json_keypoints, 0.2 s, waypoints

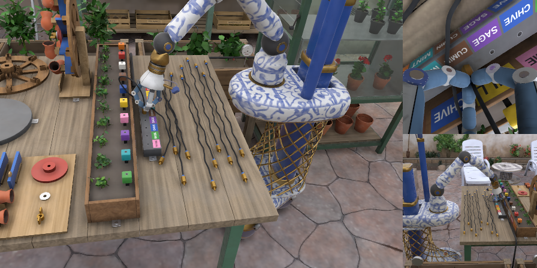R 603 173 55, 29 17 -94, 83 45 33, 5, tips 0 -9 129, 10 5 131, -10 5 131. Base. Camera 677 1229 805, -21 -75 -63, -97 20 9
{"arm": {"points": [568.0, 153.5, 167.6, 592.6, 167.7, 50.4, 613.3, 179.0, 58.7], "thumb": [0.0, -8.7, 129.2], "index": [10.5, 5.0, 131.3], "middle": [-10.3, 4.6, 131.1]}, "base": [0.0, 0.0, 0.000]}

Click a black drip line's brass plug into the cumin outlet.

{"arm": {"points": [564.4, 151.6, 175.3, 579.3, 160.6, 54.2, 619.4, 182.4, 70.4], "thumb": [0.0, -23.7, 133.2], "index": [19.4, 11.0, 132.3], "middle": [-19.3, 11.6, 132.1]}, "base": [0.1, -0.2, 0.000]}
